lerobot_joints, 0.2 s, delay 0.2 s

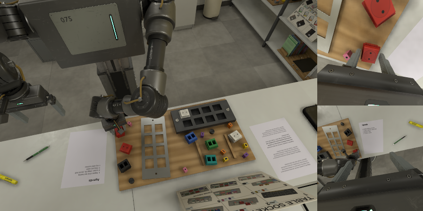R joints 123 33 -102 140 -72 22 -162, 367 -202 428, 0 0 -100, 0 -100 0, 110. L joints 67 -13 -122 97 -67 -26 32, 277 -31 50, 0 0 -100, 18 -98 0, 54. Torso joints 849. Base. Camera 745 130 935, -54 7 -84, 20 98 -4
{"right_j1.pos": 123.0, "right_j2.pos": 32.7, "right_j3.pos": -102.0, "right_j4.pos": 140.1, "right_j5.pos": -72.4, "right_j6.pos": 22.4, "right_j7.pos": -162.0, "right_grip.pos": 100, "left_j1.pos": 66.8, "left_j2.pos": -13.1, "left_j3.pos": -122.2, "left_j4.pos": 97.1, "left_j5.pos": -66.5, "left_j6.pos": -25.5, "left_j7.pos": 31.8, "left_grip.pos": 49, "t1.pos": 849.0, "forward.pos": 0.0, "left.pos": 0.0, "turn_left.pos": 0.0}

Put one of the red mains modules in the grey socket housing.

{"right_j1.pos": 123.0, "right_j2.pos": 32.7, "right_j3.pos": -102.0, "right_j4.pos": 140.1, "right_j5.pos": -72.4, "right_j6.pos": 22.4, "right_j7.pos": -162.0, "right_grip.pos": 100, "left_j1.pos": 66.8, "left_j2.pos": -12.7, "left_j3.pos": -122.1, "left_j4.pos": 97.3, "left_j5.pos": -66.0, "left_j6.pos": -25.6, "left_j7.pos": 31.3, "left_grip.pos": 30, "t1.pos": 849.0, "forward.pos": 0.0, "left.pos": 0.0, "turn_left.pos": 0.0}
